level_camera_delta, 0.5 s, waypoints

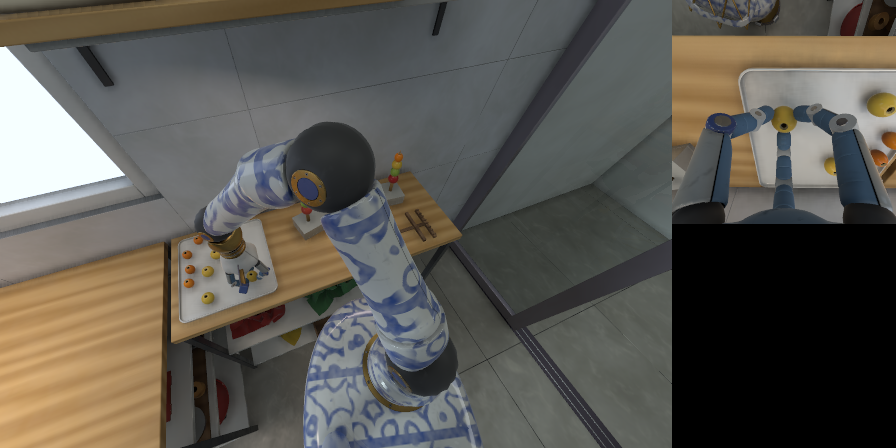R -238 647 289, 0 100 1, -99 0 15, 27, tips 0 -22 146, 18 10 146, -19 11 146. Base. Camera 698, 0 81 58, 100 0 0

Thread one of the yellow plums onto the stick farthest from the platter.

R564419556498482494485t500507497i491495495m510495495 B500500500
